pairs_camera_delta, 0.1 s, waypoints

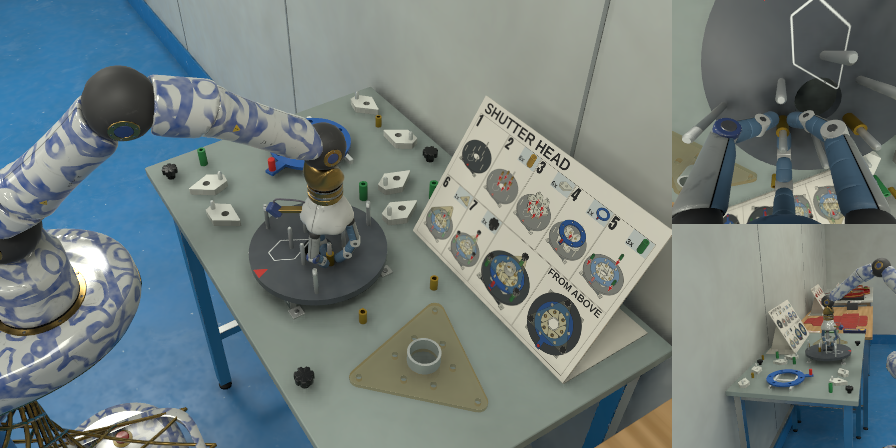R -12 57 1294, 3 71 70, 53 -61 59, 14, tips 0 -15 146, 11 6 147, -14 8 146. Base. Camera 994, -4 -72 -69

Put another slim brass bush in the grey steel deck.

position x=+0 y=-1 z=-1 grip=+13 thumb thumb_x=+0 thumb_y=-5 thumb_z=+0 index index_x=+8 index_y=+5 index_z=+0 middle middle_x=-5 middle_y=+3 middle_z=+0
